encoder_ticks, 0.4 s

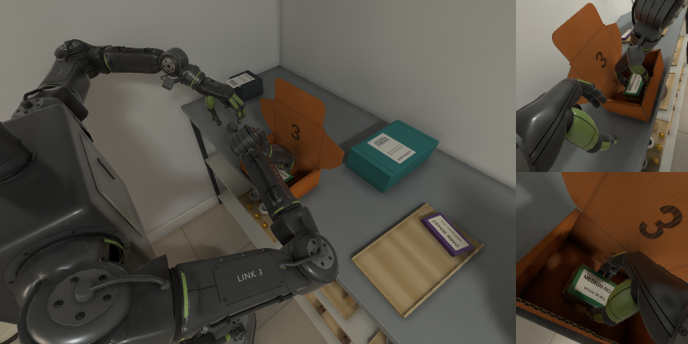R joints 61 15 -74 102 28 -93 74, 487 18 855, 0 1 -100, 100 2 0, 53, tips 16 11 124, 24 79 126, 7 80 125, -10 43 56, -22 42 51. L joints 96 74 -97 120 99 -39 -1, 440 198 975, 6 -25 -97, -70 68 -21, 57, tips 15 -11 125, 24 -83 126, 6 -83 125, -10 -40 66, -22 -40 59. Torso joints 385. Base. Camera 183 -376 1428, 34 56 -75, 81 -58 -7
2746,2219,1202,3210,2366,989,2895,53,16,11,124,24,79,126,7,80,125,-10,43,56,-22,42,51,3138,2895,945,3413,3174,1608,2039,57,15,-11,125,24,-83,126,6,-83,125,-10,-40,66,-22,-40,59,385,0,0,2048

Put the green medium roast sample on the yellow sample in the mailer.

2746,2219,1203,3210,2366,989,2895,70,15,1,124,24,91,126,7,90,125,-10,42,58,-21,41,52,3138,2895,945,3413,3173,1608,2039,57,15,-11,125,24,-83,126,6,-83,125,-10,-40,66,-21,-40,60,385,0,0,2048
